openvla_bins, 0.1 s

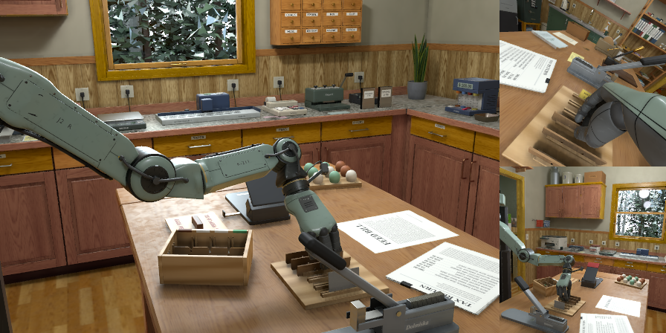R 176 215 1149, 17 93 33, 32 26 -91, 8, tips 19 43 149, 31 69 150, 8 70 150, -13 49 80. Base. Camera 574, -2 -96 -27

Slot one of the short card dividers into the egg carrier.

128 129 128 128 128 128 18 128 128 128 128 128 128 128 128 128 128 128 128 128 128 128
